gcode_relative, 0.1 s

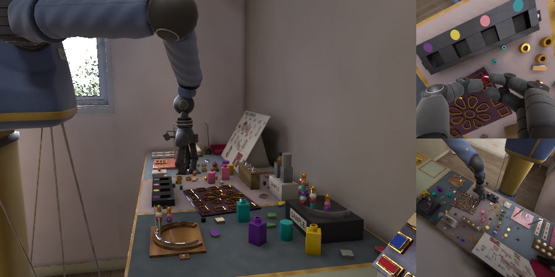R 591 -214 76, 1 0 -100, 51 86 1, 5, tips 0 -16 158, 15 15 160, -15 9 159. Camera 384 -1392 393, 24 96 -15, 97 -24 -1

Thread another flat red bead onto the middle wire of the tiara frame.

G91 G1 X-8.2 Y-21.7 Z4.0 A-0.2 B0.0 C-3.1 S3.1
